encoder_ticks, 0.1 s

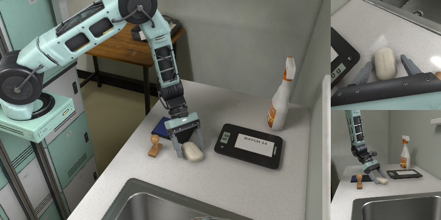R joints -38 56 5 111 94 -45 161, 668 89 23, 51 -42 -75, -63 -78 0, 80. Torso joints 817. Camera 869 -602 748, -31 73 -61, 92 39 0
1614,2681,2106,3317,3114,1535,3876,80,817

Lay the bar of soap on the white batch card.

1613,2690,2104,3314,3107,1538,3885,80,817
